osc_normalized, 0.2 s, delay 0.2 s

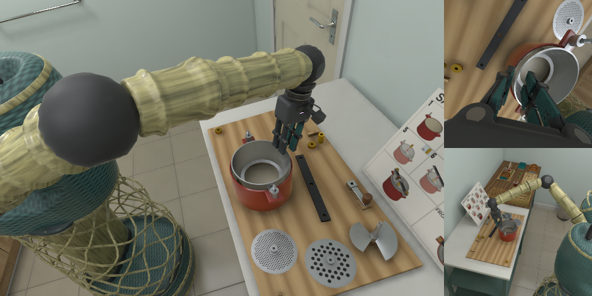R 769 47 164, -19 -14 -97, -80 -55 24, 24. Camera 757 -513 747, -21 67 -72, 98 13 -16

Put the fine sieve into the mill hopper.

[-0.044, -0.302, 0.038, 0.056, -0.067, 0.000, 0.25]
